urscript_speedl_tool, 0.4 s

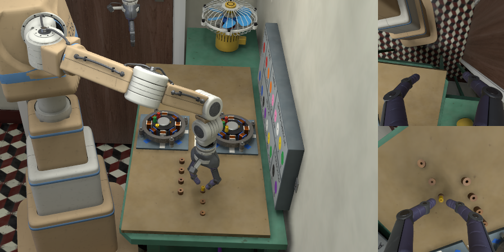R 79 1173 1059, 0 100 0, -85 0 52, 20, tips 0 -19 146, 0 18 147. L -195 1063 1732, 0 100 0, -15 0 99, 89, tips 0 53 146, 0 -52 147. Base. Camera 2049, 2 66 75, 100 -3 0

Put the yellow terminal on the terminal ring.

speedl(in_tool([0.000, -0.001, 0.038, 0.00, 0.00, 0.00]), a=5) # right
rq_move(213) # right
set_thumb([0.000, 0.000, 0.000]) # right
set_index([0.000, 0.000, 0.000]) # right
speedl(in_tool([0.000, 0.000, 0.000, 0.00, 0.00, 0.00]), a=5) # left
rq_move(75) # left
set_thumb([0.000, 0.000, 0.000]) # left
set_index([0.000, 0.000, 0.000]) # left
set_base([0.000, 0.000, 0.000])
